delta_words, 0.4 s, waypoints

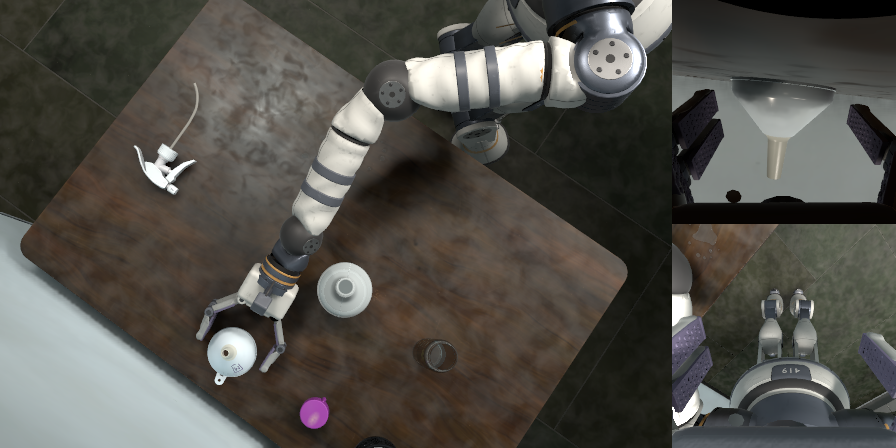R 99 909 522, 0 100 0, -16 0 99, 120. L -165 1225 -29, -50 38 -78, 86 11 -49, 105. Camera 1252, 0 99 15, 100 0 0

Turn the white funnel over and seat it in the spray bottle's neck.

R right 0 tipaway 0 L left 6 down 5 near 8 tipaway 0
